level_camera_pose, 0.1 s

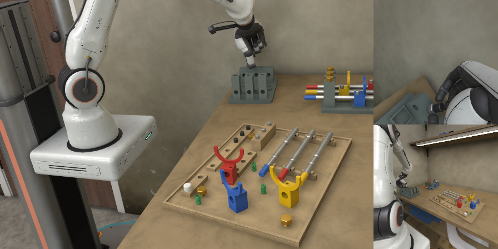R 183 472 1444, 22 98 -2, 4 1 100, 14, tips 25 41 154, 24 92 157, 8 61 105, -14 57 94, -30 56 84. Base. Camera 541, -6 42 90, 99 13 0
R546618611522598498504501600014t500500500i500500500m500500500r500500500l500500500 B500500500

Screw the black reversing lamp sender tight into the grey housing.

R546618612519598505468501595015l500501499
